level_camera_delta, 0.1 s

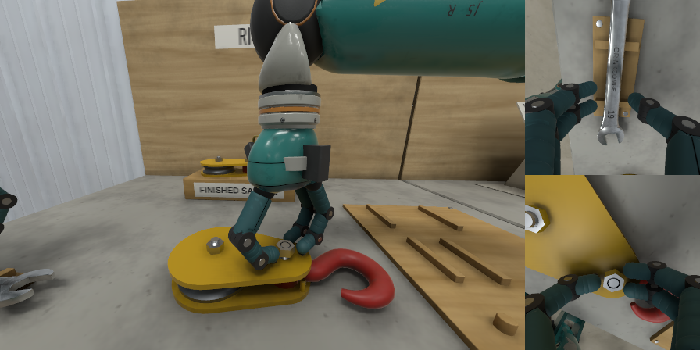R 27 144 181, 1 100 -1, 81 0 59, 22, tips 0 -20 130, 12 18 131, -12 19 130. L -340 129 157, 0 100 0, 6 0 100, 34, tips 0 26 145, 12 -25 147, -12 -25 146. Base. Head 4 14. Camera 175, 0 24 97, 100 0 0

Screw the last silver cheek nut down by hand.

R500500500500441500499t500500500i500500500m500500500 L500500500500500500501t500500500i500500499m500500500 B500500500 E500500
